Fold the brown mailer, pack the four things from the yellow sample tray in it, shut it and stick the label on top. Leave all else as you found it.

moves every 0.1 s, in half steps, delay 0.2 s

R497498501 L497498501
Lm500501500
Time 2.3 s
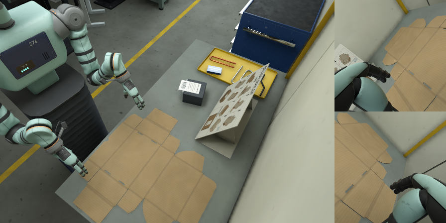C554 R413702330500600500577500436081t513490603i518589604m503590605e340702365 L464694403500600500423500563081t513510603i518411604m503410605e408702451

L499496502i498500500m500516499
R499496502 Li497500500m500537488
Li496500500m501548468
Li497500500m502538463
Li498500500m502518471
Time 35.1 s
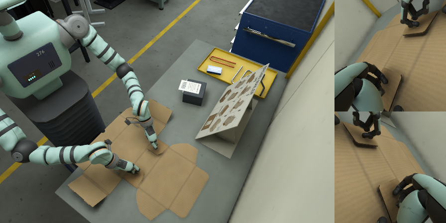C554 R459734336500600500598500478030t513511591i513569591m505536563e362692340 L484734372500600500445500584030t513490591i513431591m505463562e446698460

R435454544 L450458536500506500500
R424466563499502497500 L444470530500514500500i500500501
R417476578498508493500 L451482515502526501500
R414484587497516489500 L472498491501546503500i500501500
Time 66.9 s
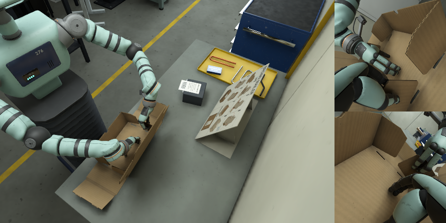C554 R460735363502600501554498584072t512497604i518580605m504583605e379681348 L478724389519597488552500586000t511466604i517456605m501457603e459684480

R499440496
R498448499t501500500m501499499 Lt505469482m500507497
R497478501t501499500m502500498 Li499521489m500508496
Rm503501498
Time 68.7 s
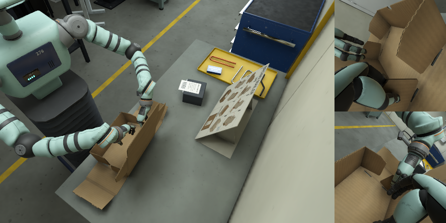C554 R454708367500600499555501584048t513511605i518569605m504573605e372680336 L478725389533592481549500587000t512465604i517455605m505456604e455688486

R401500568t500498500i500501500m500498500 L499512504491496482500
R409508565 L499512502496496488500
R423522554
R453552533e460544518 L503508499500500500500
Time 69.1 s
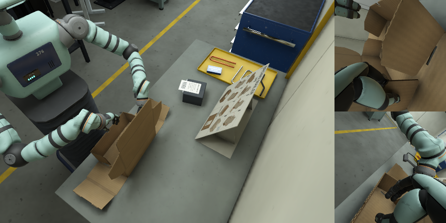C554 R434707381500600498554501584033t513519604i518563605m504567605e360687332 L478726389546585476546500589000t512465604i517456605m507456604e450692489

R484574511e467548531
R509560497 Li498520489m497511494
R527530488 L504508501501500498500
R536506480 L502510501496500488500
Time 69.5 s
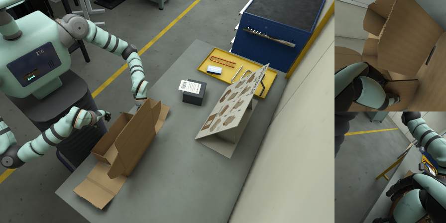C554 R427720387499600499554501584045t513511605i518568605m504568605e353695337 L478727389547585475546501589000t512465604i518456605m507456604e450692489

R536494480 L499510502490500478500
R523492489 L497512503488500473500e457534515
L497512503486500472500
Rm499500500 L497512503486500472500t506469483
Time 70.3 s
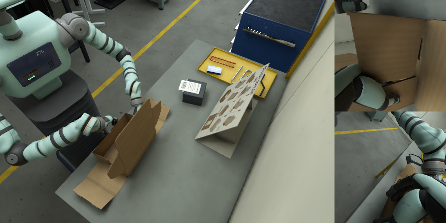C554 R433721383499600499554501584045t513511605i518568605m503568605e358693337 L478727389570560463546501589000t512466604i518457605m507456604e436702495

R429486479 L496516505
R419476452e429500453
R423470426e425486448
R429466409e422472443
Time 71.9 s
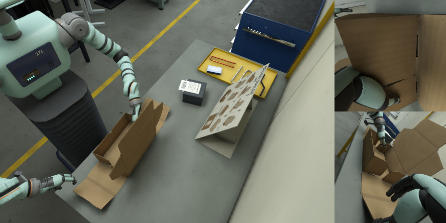C554 R402719307520598508591478536045t513511605i518568605m503568605e309691323 L478726389573556462546500589000t512466604i518457605m505456604e436702495

R502508482
hold
R501496503497502501500
hold
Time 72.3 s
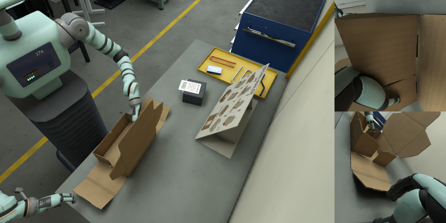C554 R403723299522597508592476530045t513511605i518568605m503568605e311692324 L478726389573556462546500589000t512466604i518457605m505456604e436702495

hold
R499498502
hold
R501496504
hold
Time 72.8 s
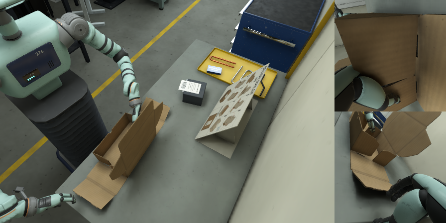C554 R403723299522597507593477530045t513511605i518568605m503568605e311692324 L478726389573556462546500589000t512466604i518457605m505456604e436702495

hold
hold
R487482546494476506500 L499514504500500500500
R474468592489454513500 L501512503507500511500
R469462608489446515500 L504506501508502515500
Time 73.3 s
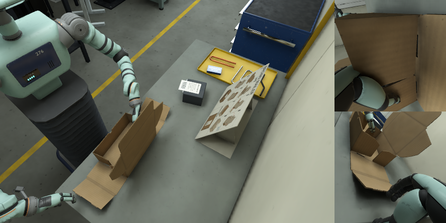C554 R402722301521598507592478532045t513511605i518568605m503568605e310691323 L478726389573557462546500589000t512466604i518457605m505456604e437701495

R469462608490444518500e497472478 L506504500510502520500
R472466609490446518500 L506504500513502523500
R481468608491452516500 L506504500515502526500
R503472606494464511500 L506504500515502526500
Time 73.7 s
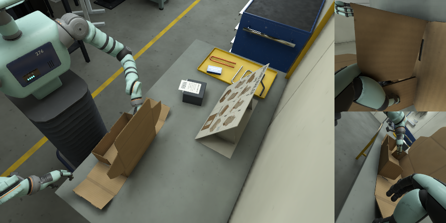C554 R395715324507600503574493567045t513511605i518568605m503568605e308685319 L478727389562571467547500588000t511466604i518457605m505456604e444696493

R528480606497476508500 L506504500515502524500
R551486606501488504500e583516504 L504506499510502516500
R566488606e596524517
R570488606502498501500e599522525
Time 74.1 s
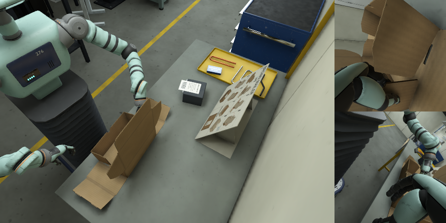C554 R400710349499600499557501582045t513511605i518568605m503568605e321685317 L478727389547584474548500587000t511466604i518457605m505457603e451691490

R570490606e603516532
R571490604e603514540
R571492604e597510549
R565502595e585512554 L502506501
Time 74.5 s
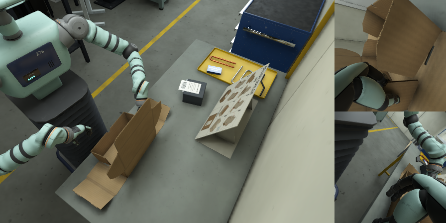C554 R413709369498600499556502583045t513511605i518568605m503568605e343688323 L478727389547584473549500587000t511466604i518457605m505457604e451691490

R554518579e561516556
R530552548e520534549
R515576518e487542540
R517558493e491526527
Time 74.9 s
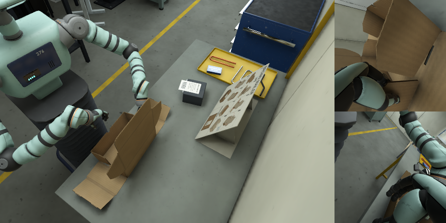C554 R427714388498600499556502583045t513511605i518568605m503568605e356692334 L478727389547584473549501587000t511466604i518457605m505456604e451691490

R530522480
R539500479 L500508500497500491500i497520488m499508496e482518504
R539492479 L497510503490500480500
R523492489 L497510503485500474500
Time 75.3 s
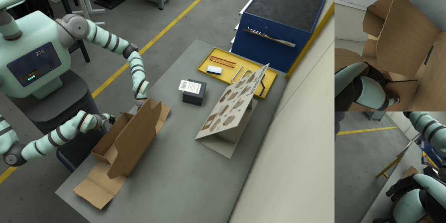C554 R432722386499600500556501583045t513511605i518568605m503568605e357694338 L478727389548584473549500587000t511466604i518457605m505456604e450692490

L497510503486500472500
R498498499m501500500 L495510503486500472500
L495510503486500472500
L495510503486500472500
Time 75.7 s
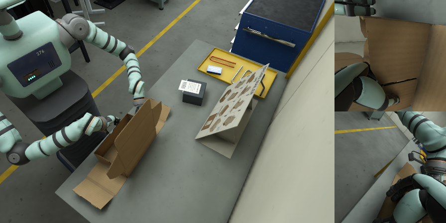C554 R436721383499600500556501583045t513511605i518568605m503568605e359693338 L478727389564567464549501587000t510466604i518457605m503456604e442698494

R492496497 L497508503488500473500
R461492491m499500500 L497508503493500483500
R428486482 L495510503497500491500i498519490m502509495
R418478456
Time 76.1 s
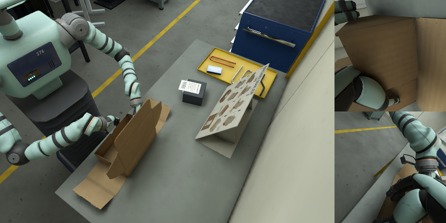C554 R434720383499600500556501583045t513511605i518568605m504568605e356693336 L478727389573554459549501587000t511466604i518457604m503456604e436702496

R420470429e425488448
R426466412e421478444
R432464401500504500500e417470445
R441470392503518497500e406476458
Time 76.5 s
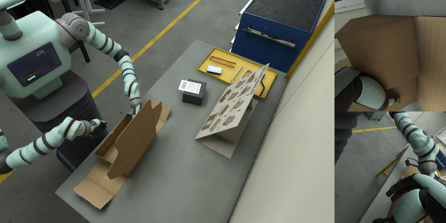C554 R416715369500600500556500583045t513511605i518568605m503568605e339691325 L478727389573554459549500587000t512466604i517457605m506456604e436701496

R454480384507532492500e401486475
R464488379510544489500e401494493
R471494377511550487500e411502506
R477506379508548488500e429508517 L499510504
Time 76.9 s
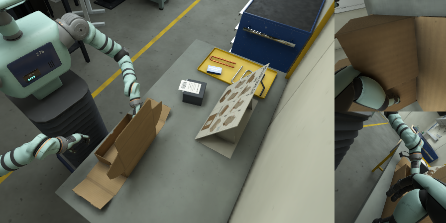C554 R405710344507600504573492568045t513511605i518568605m503568605e318688319 L478727389573555459549500587000t512466604i517457605m506456604e436702496

R483518385508544490500
R492530392505536491500
R499540396503528491500
R501544401503524492500
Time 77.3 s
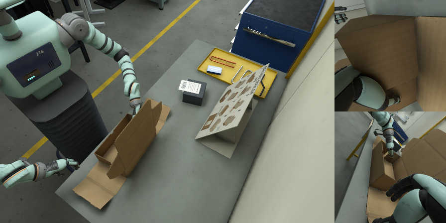C554 R402714319517598507589482541045t513511605i518568605m503568605e307690323 L478727389573554459549500587000t512466604i517457605m506456604e436701496

R501542410502522494500
R500526443501516496500
R500508481
hold
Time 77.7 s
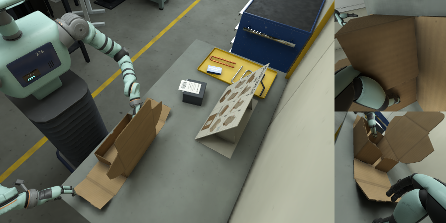C554 R402722302522597508593477528045t513511605i518568605m503568605e309692324 L478727389573555459549500587000t512466604i517457605m506456604e436702496

hold
hold
R501518503
R501540504
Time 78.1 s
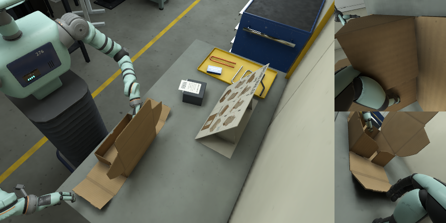C554 R402723301522597507594477526045t513511605i518568605m503568605e309692324 L478727389573554459549500587000t512466604i517457605m506456604e436702496

R500548506500502500500
R500542506
R507524517e508520520
R514506528499500496500
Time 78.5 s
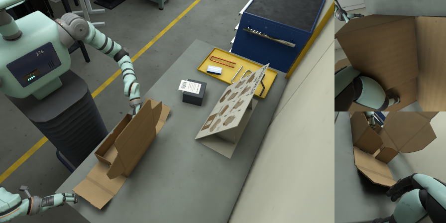C554 R402731301523597507594476526045t513511605i518568605m503568605e310696328 L478727389573554459549500587000t512466604i517457605m506456604e436702496

R517490531501494490500
R519480532505488485500
R527470534506484481500
R532464536507482479500
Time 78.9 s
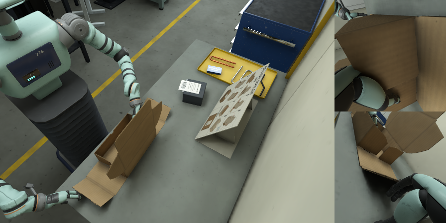C554 R405732306527596509592471528046t512509605i517568605m503568605e311699331 L478727389573554459549500587000t512466604i517457605m506456604e436702496

R536456537509480480500
R541448541509478478500
R548444545512474477500
R553444551514472477500
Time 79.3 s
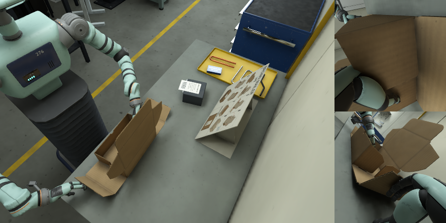C554 R414722315541589521579454540045t513510605i518567605m503568605e317700331 L478727389573554459549500587000t512466604i517457605m506456604e436702496

R560452556513470479500i501503501
R562466561515468482500
R562482561514468484500i501504501
R559496557513472487500i500503500
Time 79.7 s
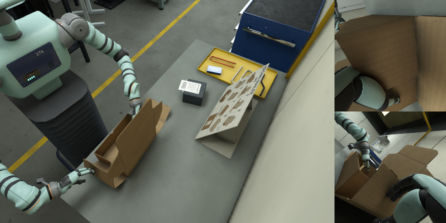C554 R425713326548580537563439549045t513510605i518567605m503568605e331699331 L478727389574554459549500587000t512466604i517457605m506456604e436702496

R553510551509474492500
R542518544504478495500
R525512527501488498500
Ri499498500
